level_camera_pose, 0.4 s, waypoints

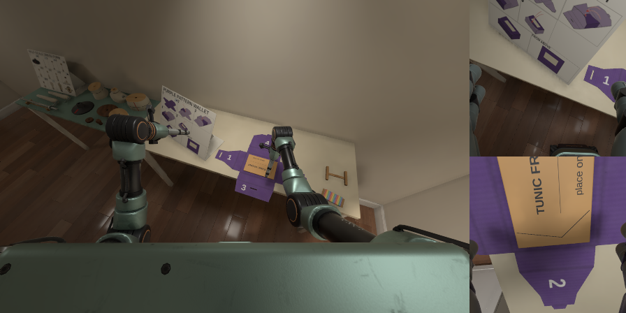R 197 735 435, 0 100 0, 37 0 93, 126, tips 0 -80 142, 12 79 144, -12 79 144. L -268 476 423, 0 77 64, 100 0 0, 126, tips 0 75 145, 12 -74 147, -12 -74 147. Base. Head 0 57. Camera 818, 0 84 54, 100 0 0
R549684359500600500537500593126t500500500i500500500m500500500 L433619356500577564600500500126t500500500i500500500m500500500 B500500500 E500500

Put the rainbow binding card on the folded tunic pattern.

R586680339500600500545500589126
